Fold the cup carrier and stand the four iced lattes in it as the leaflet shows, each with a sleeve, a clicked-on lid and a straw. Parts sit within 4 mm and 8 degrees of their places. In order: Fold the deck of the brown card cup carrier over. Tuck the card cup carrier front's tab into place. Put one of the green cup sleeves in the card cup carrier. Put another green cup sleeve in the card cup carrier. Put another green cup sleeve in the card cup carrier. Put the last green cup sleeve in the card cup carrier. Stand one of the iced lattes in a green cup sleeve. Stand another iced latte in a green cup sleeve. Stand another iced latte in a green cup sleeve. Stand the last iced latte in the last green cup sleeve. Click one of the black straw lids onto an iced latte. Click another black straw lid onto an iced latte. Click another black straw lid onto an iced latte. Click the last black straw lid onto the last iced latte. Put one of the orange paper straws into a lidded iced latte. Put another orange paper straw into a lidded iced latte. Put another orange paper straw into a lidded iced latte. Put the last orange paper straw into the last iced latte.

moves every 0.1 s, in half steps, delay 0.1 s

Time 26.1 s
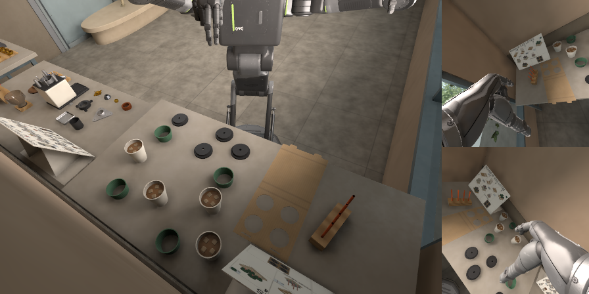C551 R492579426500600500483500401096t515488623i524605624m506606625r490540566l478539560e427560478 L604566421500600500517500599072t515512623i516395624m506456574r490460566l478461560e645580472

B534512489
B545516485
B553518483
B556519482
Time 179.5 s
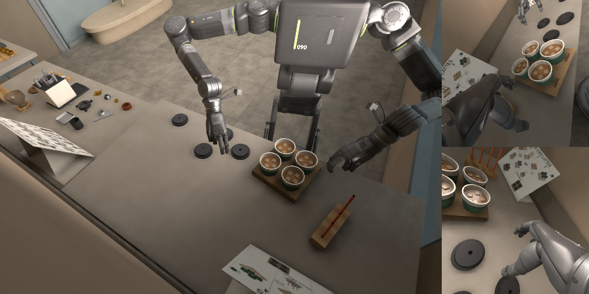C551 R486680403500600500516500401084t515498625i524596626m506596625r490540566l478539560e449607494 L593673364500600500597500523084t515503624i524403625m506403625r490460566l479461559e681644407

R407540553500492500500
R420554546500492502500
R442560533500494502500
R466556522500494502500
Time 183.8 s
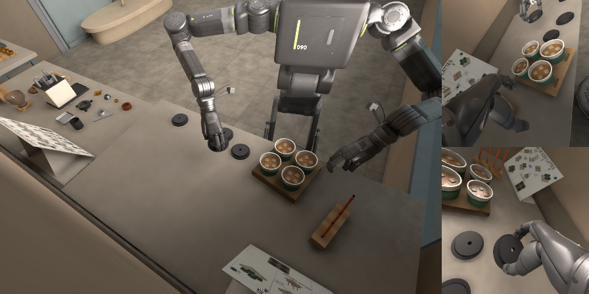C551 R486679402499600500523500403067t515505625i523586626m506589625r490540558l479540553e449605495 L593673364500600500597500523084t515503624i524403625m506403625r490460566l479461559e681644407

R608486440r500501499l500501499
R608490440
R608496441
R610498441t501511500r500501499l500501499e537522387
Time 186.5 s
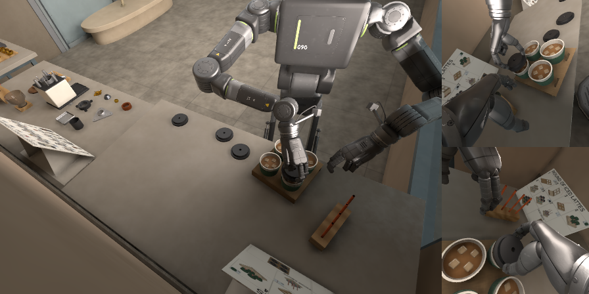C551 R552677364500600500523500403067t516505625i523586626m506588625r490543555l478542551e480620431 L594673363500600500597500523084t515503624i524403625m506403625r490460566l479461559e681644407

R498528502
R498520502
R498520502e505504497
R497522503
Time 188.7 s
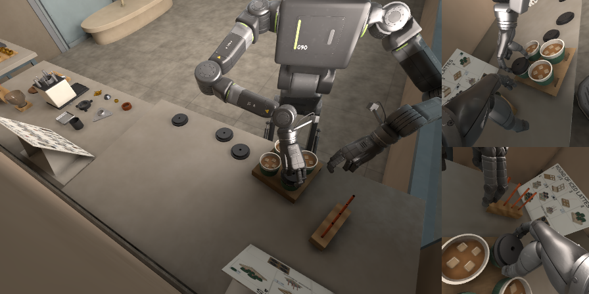C551 R552684364500600500523500403078t516499624i524591626m506593625r490543556l478541551e481623431 L594673363500600500597500523084t515503624i524403625m506403625r490460566l479461559e681644407

Rt499501500i500503499r500499504l501499504
R500494502i499500500r500499507l501499506 L495498505
R500474502t500501500i500499500r500499505 L477498515
R497456505t500498500i500501500m500502500r500499505l501499504 L455498526
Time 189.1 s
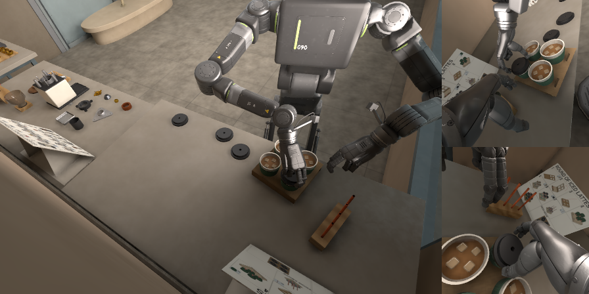C551 R552684364500600500523500403081t515499624i523595625m506594625r490541563l478540557e481623431 L593674364500600500597500523084t515503624i524403625m506403625r490460566l479461559e681644407

R478454511500498500500t500498500r500500502l500500502 L427498541
R453468521i500501500r500500501 L409498551
R423480533500498500500e439476550 L400498557
R403486544500496500500 L398496557
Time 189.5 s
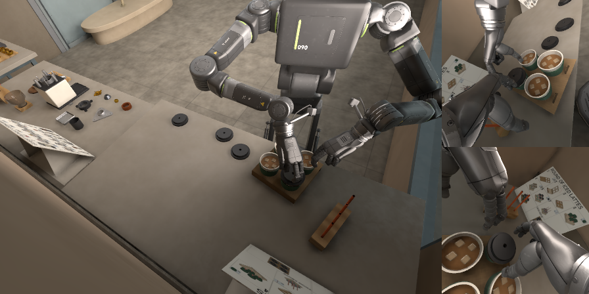C551 R547676366500600500524500403084t515497624i524596625m507596625r490540566l478539559e477619433 L579674371500600500597500523084t515503624i524403625m506403625r490460566l479461559e673648404

R390490549500496500500 L398496557
R388494551500494500500 L398498557
R386496552 L398498557
R390496551500494500500e445474596 L400498557
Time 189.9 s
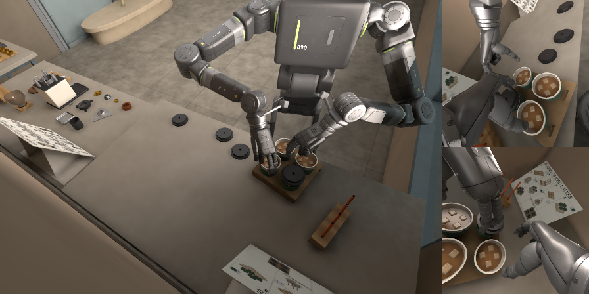C551 R525675375500600500527500404084t515497624i524596625m507596625r490540566l478539560e462615449 L559673382500600500597500523084t515503624i524403625m506403625r490460566l479461559e656653401

R390498551502494500500e452466597 L400500557
R391498553502494500500 L402500556
R392498557500496500500 L402504556
R397498562500494500500 L404510556
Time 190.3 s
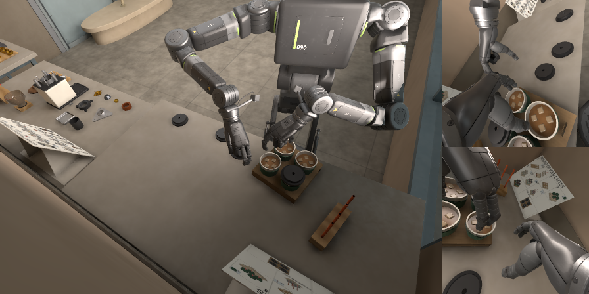C551 R504675385500600500530500405084t515497624i524596625m507596625r490540566l478539560e452610468 L539674393500600500597500523084t515503624i524403625m506403625r490460566l479461559e637656400

R400498565500494500500 L403516554
R402496569500494500500 L405522554
R406498574500494502500 L409534553e421496522
R408498577500494502500 L417548549e434478506
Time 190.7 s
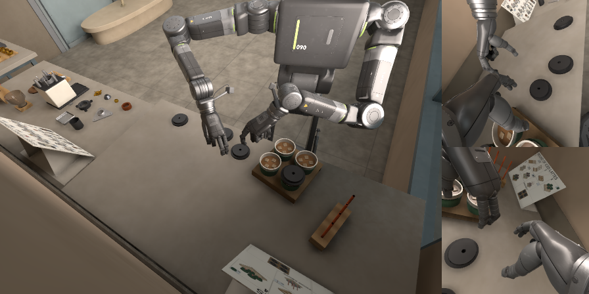C551 R483675398501600500534500406084t515497624i524596625m507596625r490540566l478539560e449606488 L520678404501600500597499523084t515503624i524403625m506403625r490460566l479461559e619657404

R412498583500494502500 L431562540e449466491
R415496586500494500500 L447572530e462464486
R422498591502494500500 L471568517500498500500e477474487
R425498594502494500500 L489554506e487482488
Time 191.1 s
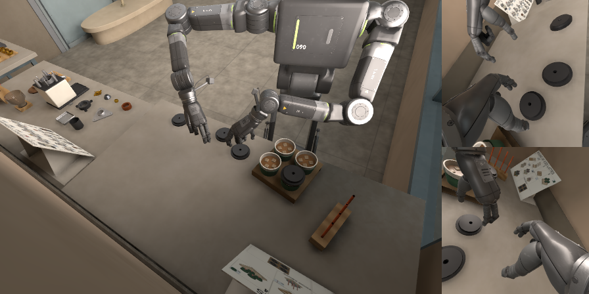C551 R466674414500600499537499407084t515497624i524596625m507596625r490540566l478539560e450602507 L506690411501600500597499523084t515503624i524403625m506403625r490460566l479461559e608652404

R429498597500494500500 L500528502e496490493
R432498601500494500500 L504512499500500502500
R434500602500494502500
R436504602502494502500 L502498500
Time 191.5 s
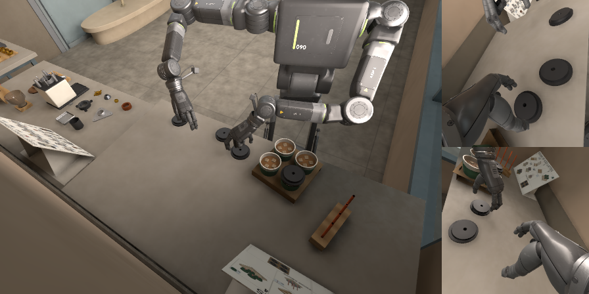C551 R452675434500600500540499409084t515497624i524596625m507596625r490540566l478539560e454598523 L505696411501600500597499524084t515503624i524403625m506403625r490460566l479461559e607649402

R438510602502494500500e526500552
R438516600500494500500
R439530597500494500500
R441542595500494502500
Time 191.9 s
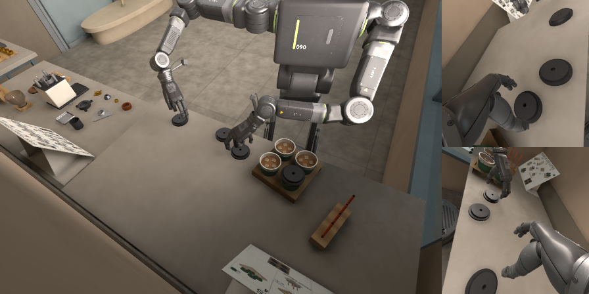C551 R439677453500600499544499410084t515497624i524596625m507596625r490540566l478539560e460597534 L505696412501600500597500524084t515503624i524403625m506403625r490460566l479461559e607649402

R452562578502494502500
R464574559
R477572536502496500500
R487556517
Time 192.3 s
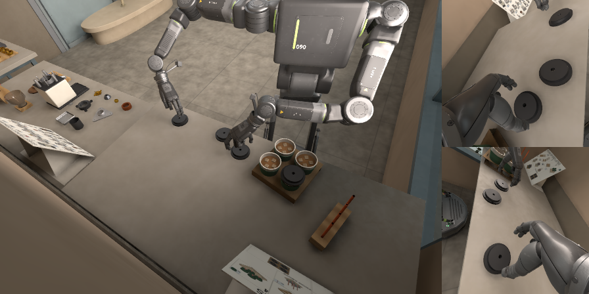C551 R430690468500600500546500411084t515497624i524596625m506596625r490540566l478539560e460599535 L505696412500600500597500524084t515503624i524403625m506403625r490460566l479461559e607649402

R498530502500498502500
hold
hold
hold
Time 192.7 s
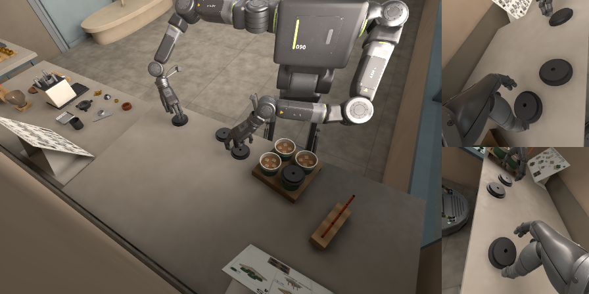C551 R429696469500600500547500412084t515497624i524596625m506596625r490540566l478539560e458601531 L505696412500600500597500524084t515503624i524403625m506403625r490460566l479461559e607649402

hold
hold
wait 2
R505498497 L503498497
hold
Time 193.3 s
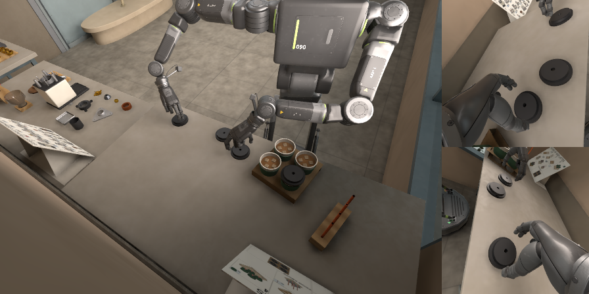C551 R429696469500600500547500412084t515497624i524596625m506596625r490540566l478539560e458601531 L505696412501600500597500524084t515503624i524403625m506403625r490460566l479461559e607649402

R505496497
R503496497 L502500498
hold
hold
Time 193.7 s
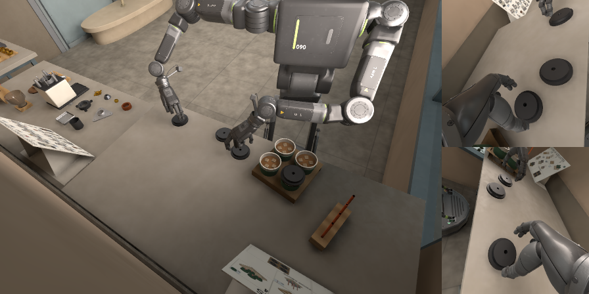C551 R429696469500600500547500412084t515497624i524596625m506596625r490540566l478539560e458600531 L506696411500600500597500524084t515503624i524403625m506403625r490460566l479461559e607649402

R502522500 L502522502e496496499
R502546498 L504544501e495496497
R500552498 L504552499e497500503
R499542496 L502542498
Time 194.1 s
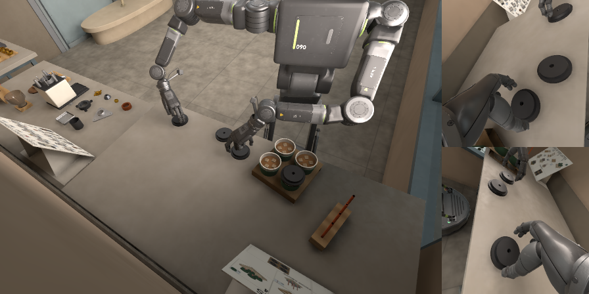C551 R430702469500600500547500412084t515497624i524596625m506596625r490540566l478539560e457602529 L506702411501600500597500524084t515503624i524403625m506403625r490460566l479461559e607649402

R502522498498500500500 L502524500
R504508499
hold
Rt500503500i500496500m500497500 Lt500495500i500503500m500503500
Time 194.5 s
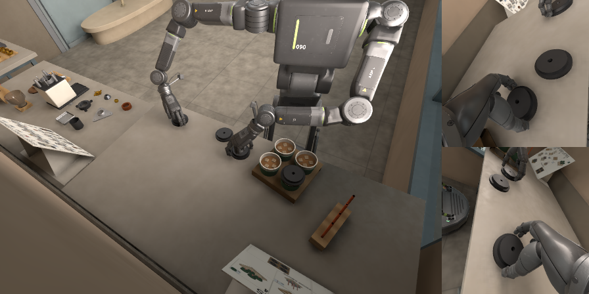C551 R429706469500600500547500412084t515497624i524596625m506596625r490540566l478539560e455603524 L506706411501600500597499524084t515503624i524403625m506403625r490460566l479461559e607650403

R502496500t500509500i500490500m500491500 Lt500489500i500509500m500509500
Rt500507500i500498500m500497500 Lt500493500i500512500m500512500
Ri500498500m500498500r500500499l501500499 Lt500493500i500506500m500505500
Rt500510500i500495500m500495500r500500497l501500497 Lt500499500i500498500m500505500
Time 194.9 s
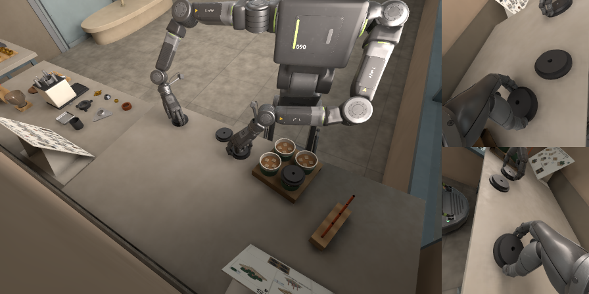C551 R429706469500600499547500412073t515503624i524591625m507591625r490540566l478539560e455603524 L506706411500600500597500524069t515496624i524413625m506411625r490460566l479461559e607650403

Rt500510500i500493500m500493500 Lt500494501i500501500m500502500
Rt500511500i500493500m500493500r500500497 Lt500490501i500504501m500504500r500500498l500500498
Rt501512500i499493500m500491499r500500497l501500498 Lt500485500i499507500m500506499r500500497l501500497
R502494500l501501498 L502496498
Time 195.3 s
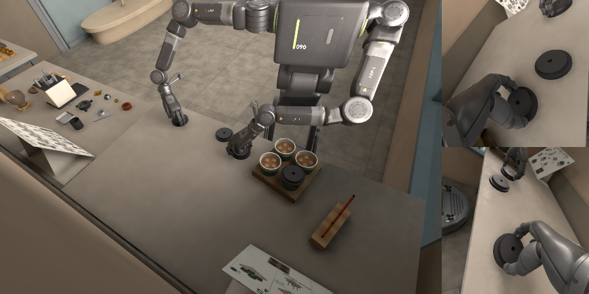C551 R429706469500600499547499412068t515506624i524588625m507590625r490540563l479539557e455603524 L506706411500600500597500524068t515495624i524413626m506411625r490460565l478461558e607650403

R503472497r500500497l501501498 L502474498t501487500i499504500m500507500r500500497l501499497
R505444495r500500497l500500498 L502444498t501488500m500508499r500500497
R515414486 L507410494l500500498
R527400474r500501497l500500498 L514392489r500500497l500500498e500442455
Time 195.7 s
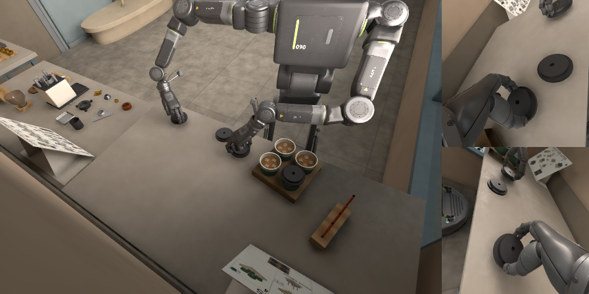C551 R429700468500600499547500412067t515506624i524587625m506589625r490540559l479540554e457602528 L506699411500600500597500524067t515494625i524413626m506410625r490460561l479460555e608648402

R543402454 L522384479e508422443
R556418437 L530388469r500499497l500499498e515424448
R567438424r500501499l500501499 L542396456e531438456
R572456417 L552406446e545450461
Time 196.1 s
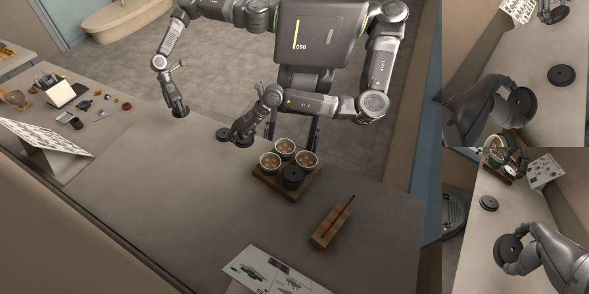C551 R438682459499600500547500412067t515506624i524587625m506589625r490541557l479540552e461598535 L510677407500600499597500524067t515494625i524413626m506410625r490459558l479460553e610636392

R577470411 L561420433r500499498l500499499e557456463
R580478409r499501499l500501499 L570434427e566460467
R582486408 L577450420e576472475
R583492410 L580460417r499499499l500500499e579488485
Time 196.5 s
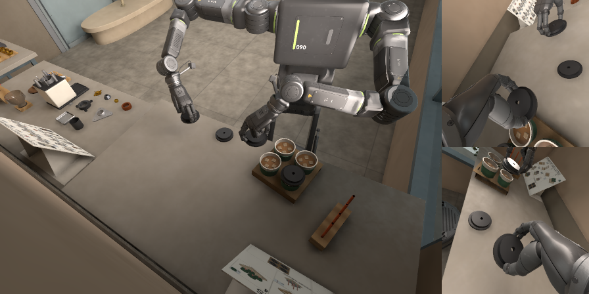C551 R452677442500600500547500412067t515506624i524587625m506589625r490542556l478542551e458597530 L522663394500600500597500524067t515494625i524413626m506410625r490458556l478458552e621627385

R585496414 L582476414
R589498419 L583486414
R592496425 L583492414
R595498430 L585494414
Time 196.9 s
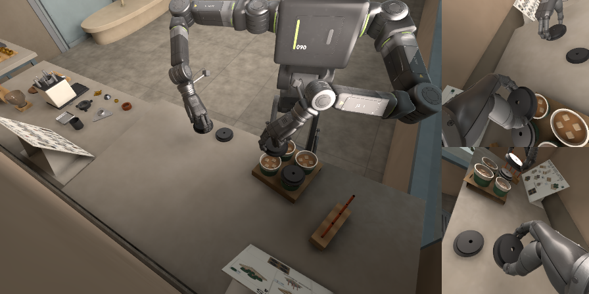C551 R469677425500600500548500412067t515506624i524587625m506589625r490542556l478542551e453599518 L538658377500600500597500523067t515494625i524413626m506410625r490458556l478458551e637625382

R598498433 L585498414
R603498436 L583498414
R606498440e488518410 L582500416
R606498444e495522405 L577498422
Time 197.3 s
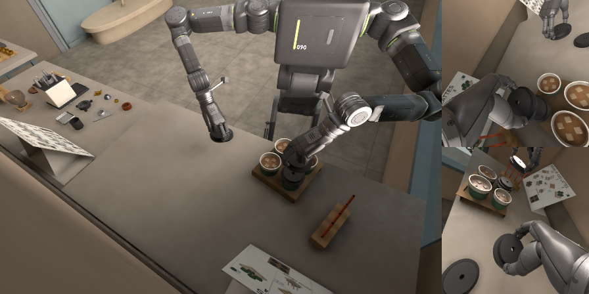C551 R488677412500600500548500412067t515506624i524587625m506589625r490542556l478542551e449603503 L554658360500600500597500523067t515494625i524413626m506410625r490458556l478459551e651624383

R607496446e499522404 L562498437
R608496450e507524400 L544498458
R611496453 L524498478
R611496455 L513498493
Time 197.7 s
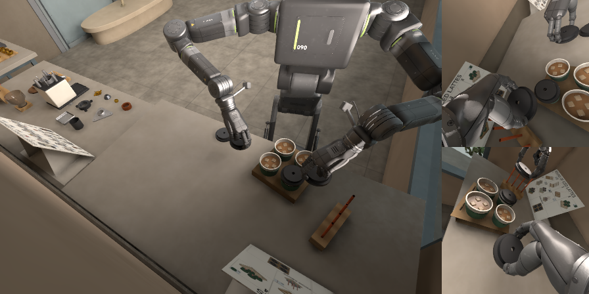C551 R509676401500600500548500412067t515506624i524587625m506589625r490542556l478542551e449608484 L565658349500600500597500523067t515494625i524413626m506410625r490458556l478459551e658623384

R614498459
R612498461
R615498463 Lt499489500i500505500r500499500
R615498464e559530395
